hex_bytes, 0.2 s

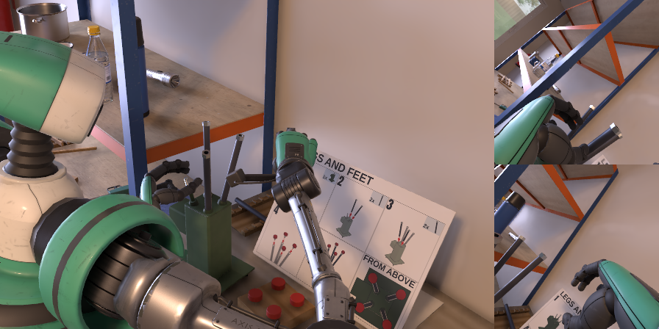R 79 552 1019, 0 70 71, 8 -71 70, 44, tips 15 17 124, 24 76 125, 6 76 125, -10 40 67, -21 39 60. L -109 583 1016, 79 -9 61, 61 25 -76, 30, tips 15 -24 124, 24 -69 125, 6 -69 125, -10 -40 66, -22 -39 60. Base. Camera 897, 1 48 88, 100 -1 0

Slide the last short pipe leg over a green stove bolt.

8008008008008008008968008008008008008008008008008008008008008008008D46B28B47A2726964BF680D7CA7F380080F7F380081C7F38008007F280A8007F2800800800
